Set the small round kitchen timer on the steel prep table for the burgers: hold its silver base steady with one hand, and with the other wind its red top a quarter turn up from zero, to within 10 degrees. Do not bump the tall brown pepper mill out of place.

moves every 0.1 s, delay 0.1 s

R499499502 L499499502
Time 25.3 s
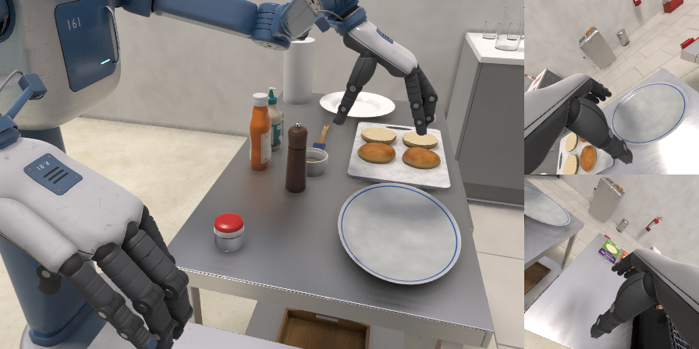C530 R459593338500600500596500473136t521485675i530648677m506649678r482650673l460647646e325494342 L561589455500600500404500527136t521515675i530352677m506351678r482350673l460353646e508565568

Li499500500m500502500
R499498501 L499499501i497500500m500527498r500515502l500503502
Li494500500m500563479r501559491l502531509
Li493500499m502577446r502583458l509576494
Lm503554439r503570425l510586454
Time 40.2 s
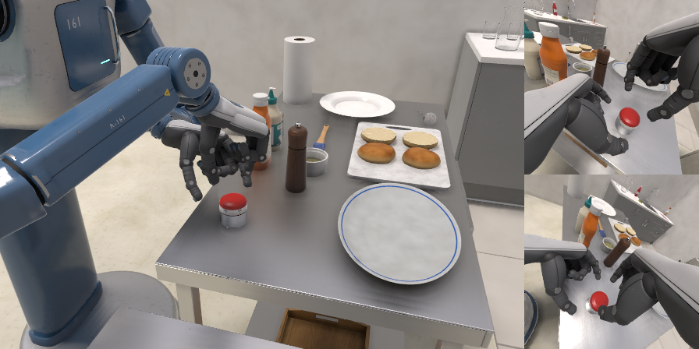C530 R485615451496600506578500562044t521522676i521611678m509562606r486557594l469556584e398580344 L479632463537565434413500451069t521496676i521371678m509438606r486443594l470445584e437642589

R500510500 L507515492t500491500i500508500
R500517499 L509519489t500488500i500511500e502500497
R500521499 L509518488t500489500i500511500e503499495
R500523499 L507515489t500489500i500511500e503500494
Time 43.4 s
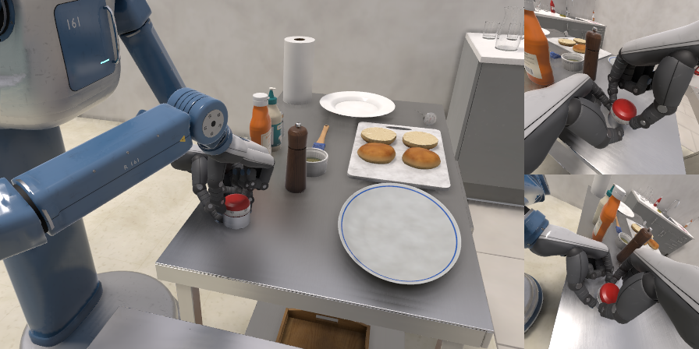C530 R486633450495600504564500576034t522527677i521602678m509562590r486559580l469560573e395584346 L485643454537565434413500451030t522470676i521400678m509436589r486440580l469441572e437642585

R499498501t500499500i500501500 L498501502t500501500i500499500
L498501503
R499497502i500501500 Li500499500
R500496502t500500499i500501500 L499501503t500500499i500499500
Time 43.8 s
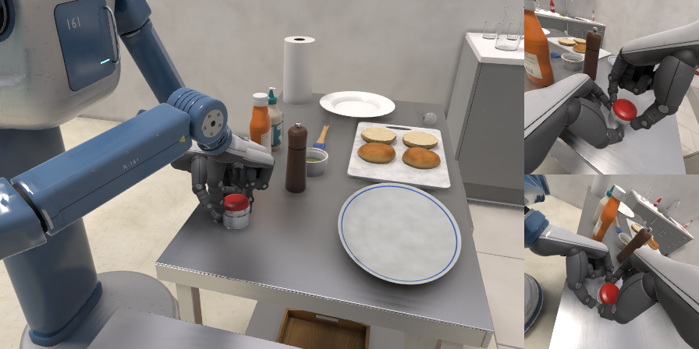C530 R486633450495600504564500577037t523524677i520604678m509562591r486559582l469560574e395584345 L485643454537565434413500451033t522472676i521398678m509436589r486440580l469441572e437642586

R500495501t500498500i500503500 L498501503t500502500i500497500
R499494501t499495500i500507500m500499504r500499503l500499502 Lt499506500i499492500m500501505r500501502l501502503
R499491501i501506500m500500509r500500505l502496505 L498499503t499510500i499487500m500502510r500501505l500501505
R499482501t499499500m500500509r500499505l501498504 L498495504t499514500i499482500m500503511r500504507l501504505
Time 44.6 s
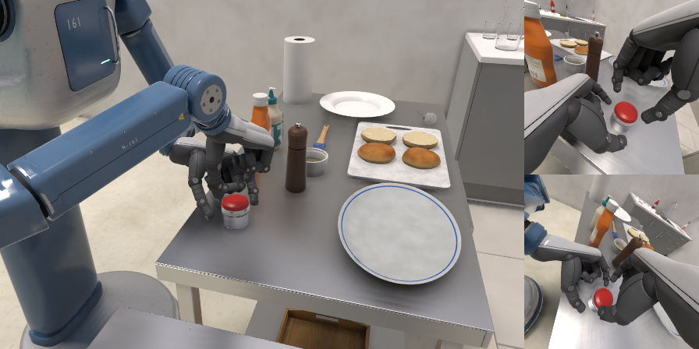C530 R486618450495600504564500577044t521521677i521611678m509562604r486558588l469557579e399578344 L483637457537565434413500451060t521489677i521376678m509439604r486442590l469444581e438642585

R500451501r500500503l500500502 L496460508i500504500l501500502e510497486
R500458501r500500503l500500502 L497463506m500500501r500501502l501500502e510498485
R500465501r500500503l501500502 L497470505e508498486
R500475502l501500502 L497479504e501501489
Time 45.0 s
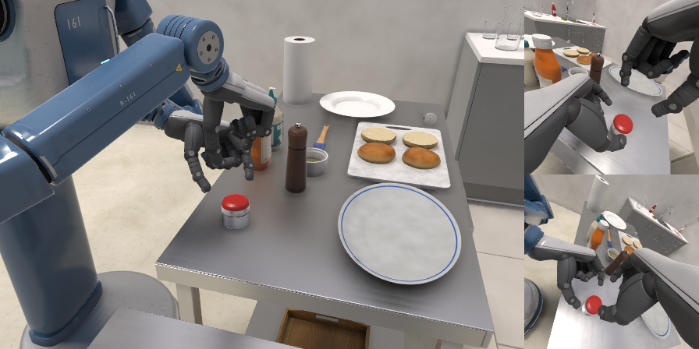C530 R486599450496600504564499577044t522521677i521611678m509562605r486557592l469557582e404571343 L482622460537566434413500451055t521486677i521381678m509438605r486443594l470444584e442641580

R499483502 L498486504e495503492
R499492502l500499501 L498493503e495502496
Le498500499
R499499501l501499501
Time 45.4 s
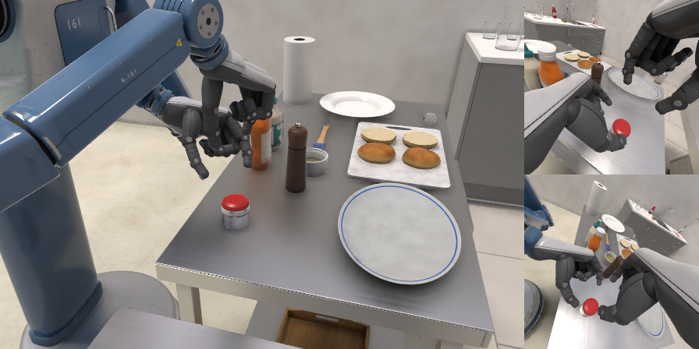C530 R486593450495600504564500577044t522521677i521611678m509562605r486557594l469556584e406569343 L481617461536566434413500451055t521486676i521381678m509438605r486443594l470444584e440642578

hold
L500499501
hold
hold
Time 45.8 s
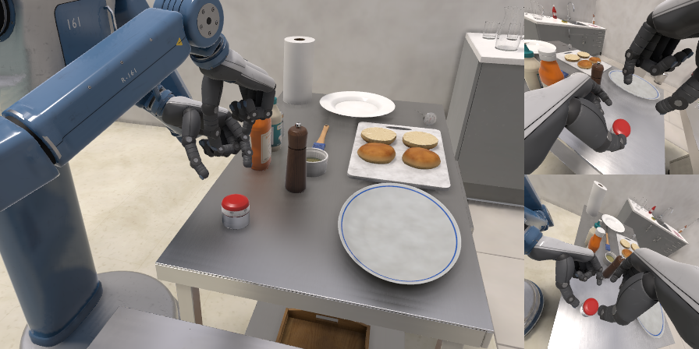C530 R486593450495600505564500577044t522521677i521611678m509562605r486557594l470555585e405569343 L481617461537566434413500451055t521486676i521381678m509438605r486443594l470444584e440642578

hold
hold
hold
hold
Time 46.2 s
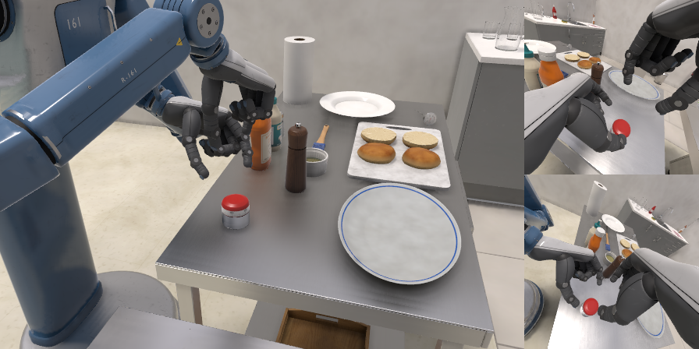C530 R486593450495600504564500577044t522521677i521611678m509562605r486557594l470555585e406569343 L481617461537565434413500451055t521486676i521381678m509438605r486443594l470444584e440642578

hold
hold
hold
hold
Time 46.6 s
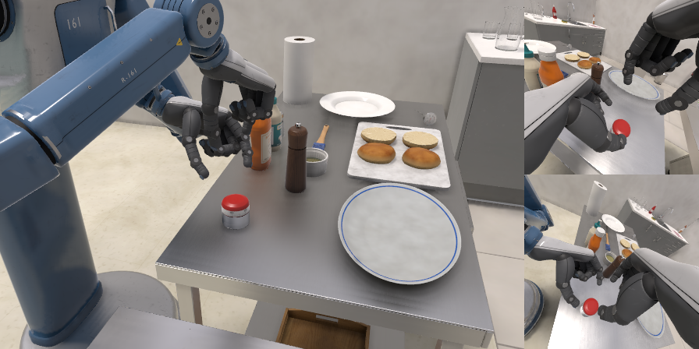C530 R486593450495600504564500577044t522521677i521611678m509562605r486557594l470555585e406569343 L481617461537565434413500451055t521486676i521381678m509438605r486443594l470444584e440642578

hold
hold
hold
hold
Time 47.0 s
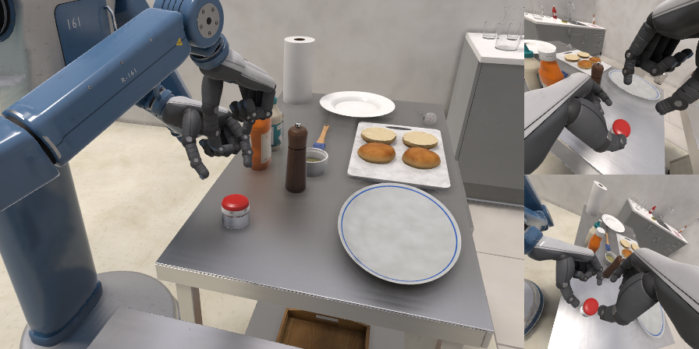C530 R486593450495600504564500577044t522521677i521611678m509562605r486557594l470555585e406569343 L481617461537565434413500451055t521486676i521381678m509438605r486443594l470444584e440642578

done
